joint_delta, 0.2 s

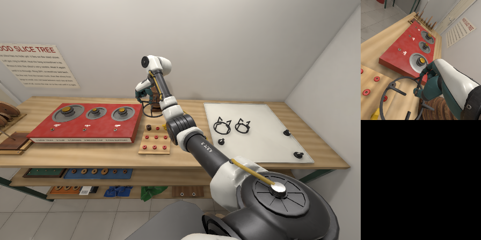R joints 65 10 63 36 -101 -44, 661 -234 192, 0 0 -100, 63 78 0, 23, tips 15 21 124, 15 73 125, 7 44 63, -10 42 56, -22 41 51. Torso joints 308. Base. Head -36 41. Camera 93 -52 611, 57 -43 -70, -58 -81 4

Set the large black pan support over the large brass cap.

R501499500498498501485t502530491i504471491m500500500r500499500l500500500 B542549507
